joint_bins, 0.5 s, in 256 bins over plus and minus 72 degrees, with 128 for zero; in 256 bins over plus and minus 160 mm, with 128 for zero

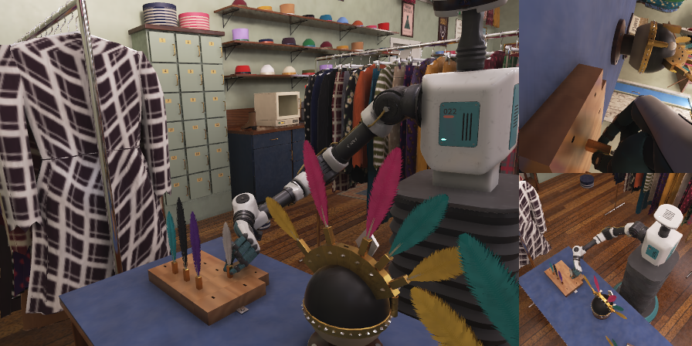R joints -5 49 68 -50 52 12, 469 -433 58, 86 -3 -52, 6 100 3, 1, tips 16 35 124, 16 57 126, 6 45 65, -10 42 57, -22 41 52. Torso joints 332. Base. Camera 1055 232 506, -72 -67 -21, -67 74 -5

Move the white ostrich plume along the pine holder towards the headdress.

124 130 132 132 126 127 35 126 114 130 126 142 130 128 128 129 128 128 130 128 128 130 128 128 128 128
